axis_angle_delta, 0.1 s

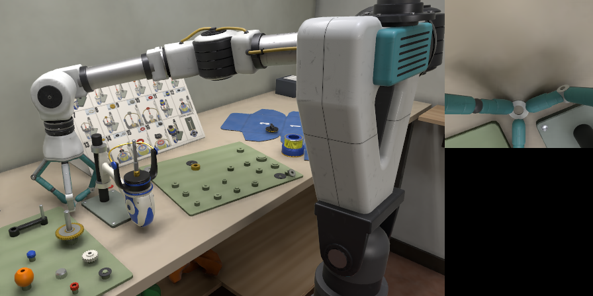R 599 208 -22, 0 0 -100, -83 -56 0, 16, tips 0 -13 166, 13 8 167, -13 7 167. Camera -204 550 486, 63 -67 -39, -73 -69 1

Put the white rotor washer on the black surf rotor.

position: 0.0 0.1 0.9; rotation: -0.88 0.48 -0.02 0.1; gripper: 0.2; thumb: 0.0 0.6 -0.3; index: -1.0 -0.6 -0.5; middle: 1.0 -0.5 -0.5
